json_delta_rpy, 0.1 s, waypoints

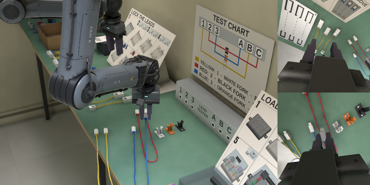R 252 -32 87, 6 14 -99, 92 -38 0, 14. L 243 284 215, 8 7 -99, 41 -91 -3, 42. Base. Camera -166 -1064 829, 31 81 -50, 93 -36 0

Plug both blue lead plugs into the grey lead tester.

{"right": {"position": {"x": 5.8, "y": -12.9, "z": 20.0}, "rotation": {"roll": -0.5, "pitch": 0.2, "yaw": -4.5}, "grip": 0.00}, "left": {"position": {"x": 5.8, "y": -12.9, "z": -10.0}, "rotation": {"roll": 1.2, "pitch": -2.2, "yaw": 9.0}, "grip": 0.27}, "base": {"forward": -0.1, "left": -0.1, "turn_left": 0.0}}
